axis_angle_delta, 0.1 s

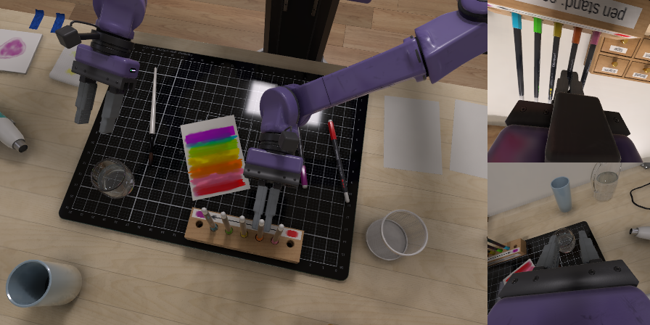R 579 -291 933, 84 -12 -53, -14 -99 0, 39. L 679 38 890, 98 2 -20, -2 100 0, 8. Base. Camera 791 46 1499, -33 -10 -94, -24 97 -2

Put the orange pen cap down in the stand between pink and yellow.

right position: 0.0 0.0 0.0
left position: 0.0 0.1 0.0; rotation: 0.24 -0.97 -0.09 0.2; gripper: 0.0
